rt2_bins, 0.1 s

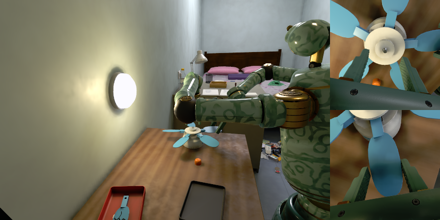R 489 86 850, 23 51 -83, 91 -42 -1, 55. L 538 202 911, 0 0 -100, -68 -74 0, 55. Base. Camera -99 898 1317, 73 -59 -34, -64 -76 -5

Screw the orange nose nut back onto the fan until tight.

0 128 128 128 128 128 128 128 119 135 129 128 128 128 128 128 128 128
